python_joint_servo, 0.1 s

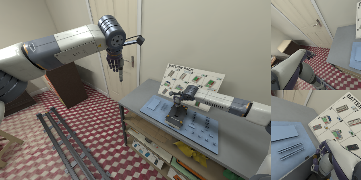R joints 73 74 -85 100 53 -56 57, 570 -447 41, -1 0 -100, 95 -32 -1, 8, tips 16 31 106, 18 63 108, 7 44 66, -10 41 58, -22 41 53. L joints 112 11 -83 81 -105 92 -110, 588 -40 342, 0 0 -100, -100 0 0, 96, tips 15 12 123, 21 -106 124, 4 -106 125, -13 -107 122, -28 -104 102. Torso joints 678. Base. Camera 135 -20 556, 79 -18 -58, -23 -97 0
right.servo_j([1.272, 1.296, -1.481, 1.741, 0.925, -0.979, 0.987])
right.gripper.move(0.008)
right.move_thumb(0.016, 0.031, 0.106)
right.move_index(0.018, 0.063, 0.108)
right.move_middle(0.007, 0.044, 0.066)
right.move_ring(-0.010, 0.041, 0.058)
right.move_little(-0.022, 0.041, 0.053)
left.servo_j([1.949, 0.187, -1.450, 1.421, -1.840, 1.598, -1.927])
left.gripper.move(0.096)
left.move_thumb(0.015, 0.012, 0.123)
left.move_index(0.021, -0.106, 0.124)
left.move_middle(0.004, -0.106, 0.125)
left.move_ring(-0.013, -0.107, 0.122)
left.move_little(-0.028, -0.104, 0.102)
torso.move(0.678)
base.move(0.000, 0.000, 0.000)

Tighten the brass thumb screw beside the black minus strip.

right.servo_j([1.327, 1.337, -1.552, 1.661, 1.246, -0.746, 0.415])
right.move_index(0.017, 0.063, 0.108)
right.move_middle(0.007, 0.044, 0.071)
right.move_ring(-0.010, 0.040, 0.060)
right.move_little(-0.021, 0.040, 0.057)
left.servo_j([1.949, 0.187, -1.451, 1.421, -1.841, 1.598, -1.927])
